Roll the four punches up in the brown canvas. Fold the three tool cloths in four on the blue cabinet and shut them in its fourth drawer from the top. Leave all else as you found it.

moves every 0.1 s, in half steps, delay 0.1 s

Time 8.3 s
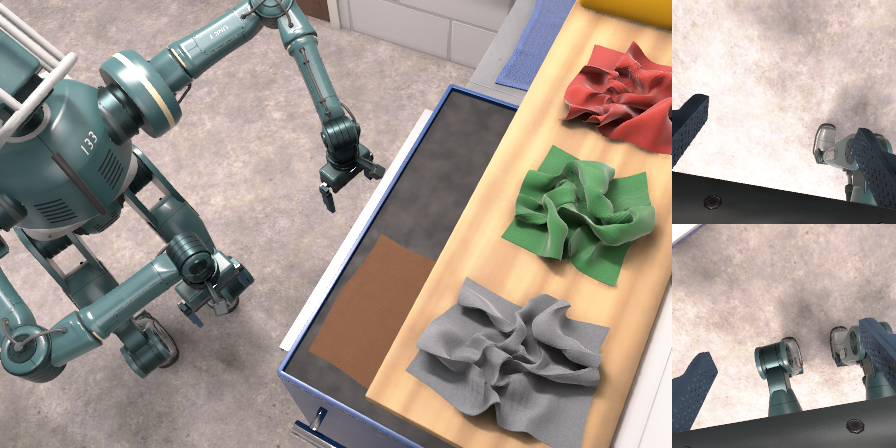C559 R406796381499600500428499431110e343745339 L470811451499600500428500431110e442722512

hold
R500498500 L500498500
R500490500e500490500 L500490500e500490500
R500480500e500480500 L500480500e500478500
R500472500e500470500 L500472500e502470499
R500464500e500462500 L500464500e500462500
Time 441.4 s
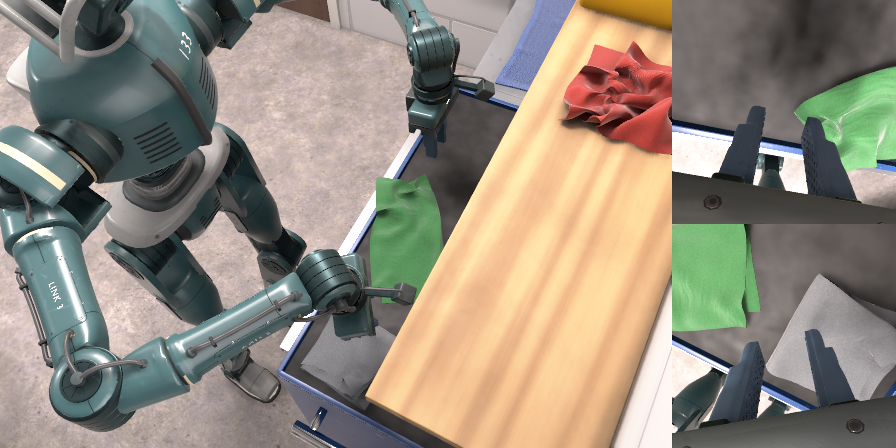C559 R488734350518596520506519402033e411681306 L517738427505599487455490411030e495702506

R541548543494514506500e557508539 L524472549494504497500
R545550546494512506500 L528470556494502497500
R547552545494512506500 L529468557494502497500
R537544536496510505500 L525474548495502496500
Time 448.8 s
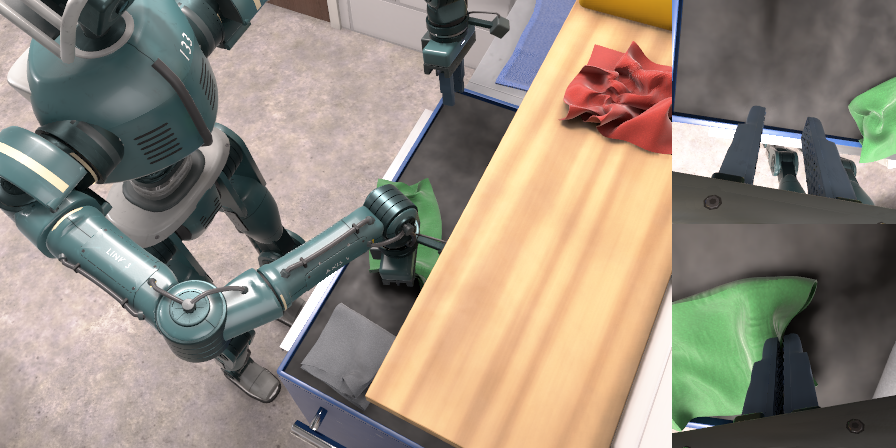C559 R501747369511599503483505402003e433684325 L525728445508598479451486414030e488694520

hold
hold
R499490503500502500500
R497478506498506501500
R496464509498510501500
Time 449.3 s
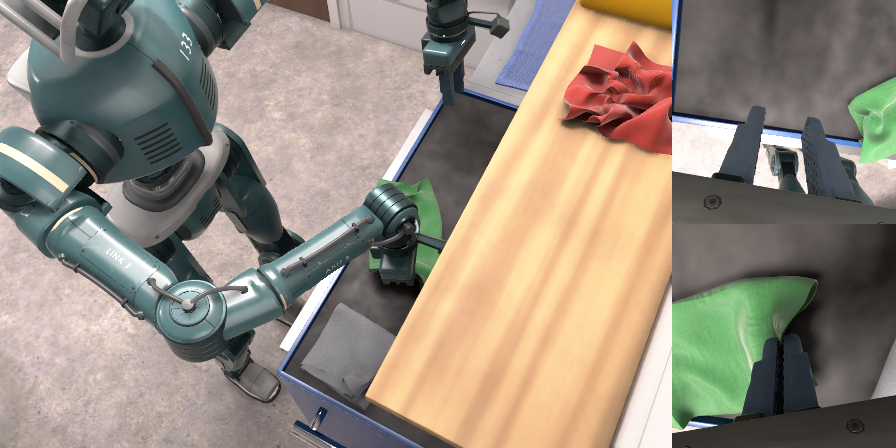C559 R501745370510599502481504402003e433683326 L525728445508598480451486414030e488694520

R495456512497512499500
R494452510497512499500e504468502
R495452507498512501500e502464503
R493452504498512501500
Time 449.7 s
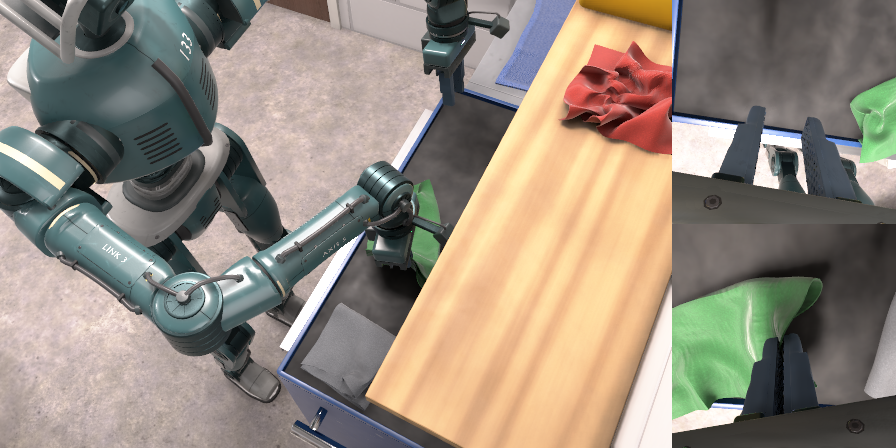C559 R500736372511599500473503404003e434677326 L525728445508598479451486414030e488694520

R493452504498510501500
R494450501499508503500
R493452500499508503500
R493452495499508503500
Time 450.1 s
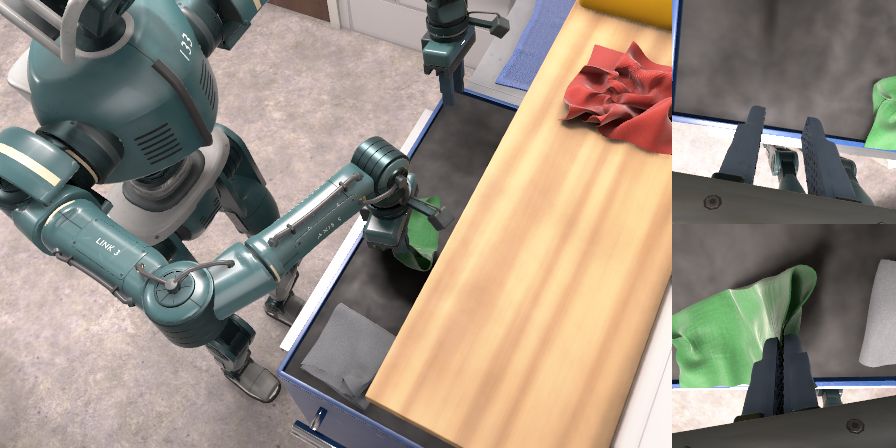C559 R498725372509600498466501406003e433671326 L525728445508598480451486414030e488694520

R492450493499508503500
R492450493499508503500
R492452493501508502500
R492454491501508502500
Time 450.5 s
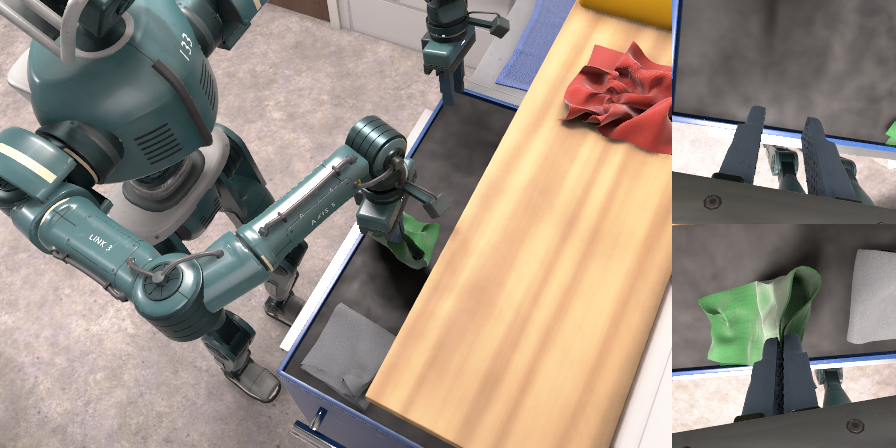C559 R496714371507600497460500408003e432666326 L525728445508598479451486414030e488694520

R492452491499508503500
R494452490499506503500
R493454488501506502500e493470500
R491454484501506502500
